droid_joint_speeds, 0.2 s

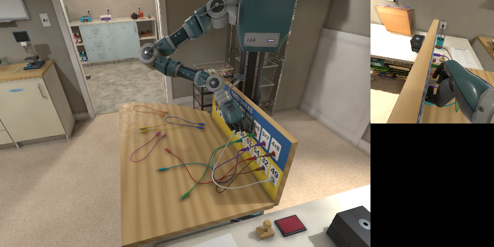R joints 34 58 -86 132 9 -40 84, 306 -5 175, -17 46 -87, 94 34 0, 13, tips 17 27 107, 17 67 108, 7 43 73, -10 40 66, -22 40 58. Torso joints 859. Base. Camera 1073 -39 689, -80 -23 -55, -26 97 -4

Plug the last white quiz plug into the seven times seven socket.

[0.14, 0.20, 0.02, 0.08, 0.21, 0.10, -0.07, 0.87, -0.001, 0.006, -0.002, 0.000, 0.000, 0.000, -0.005, 0.004, 0.002, 0.000, 0.000, 0.000, 0.000, 0.000, 0.000, 0.000, 0.000, 0.000, 0.00]
